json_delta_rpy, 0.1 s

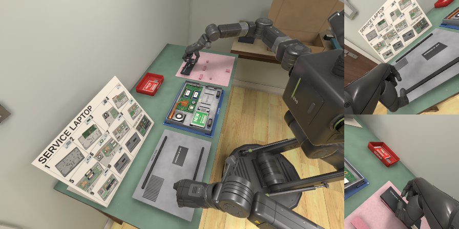R 506 -508 70, 6 -1 -100, 98 -16 6, 6, tips 18 32 107, 18 62 108, 6 44 74, -10 41 66, -21 39 60. L 595 299 71, 5 -2 -100, -92 38 -6, 11, tips 17 -28 106, 18 -66 108, 7 -43 74, -10 -40 66, -22 -39 59. Base. Camera 637 473 697, 0 -66 -76, -100 3 -3

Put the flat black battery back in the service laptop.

{"right": {"position": {"x": 0.1, "y": -10.1, "z": -0.6}, "rotation": {"roll": 0.3, "pitch": 0.0, "yaw": -4.1}}, "left": {"grip": 0.12}}
